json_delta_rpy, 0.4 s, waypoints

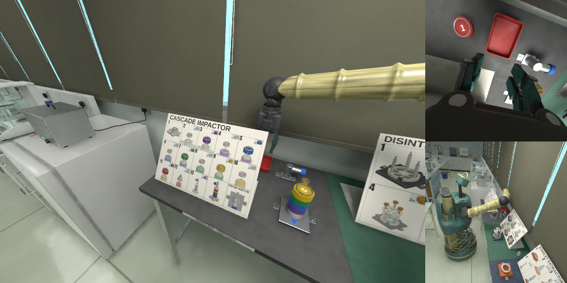R 686 -136 149, -1 0 -100, -33 -94 0, 58. Base. Camera 140 12 472, 85 12 -51, 14 -99 0

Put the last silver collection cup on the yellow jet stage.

{"arm": {"position": {"x": 75.0, "y": 131.1, "z": -30.9}, "rotation": {"roll": -1.5, "pitch": -4.5, "yaw": 0.1}}, "base": {"forward": 0.1, "left": 0.0, "turn_left": 0.0}}
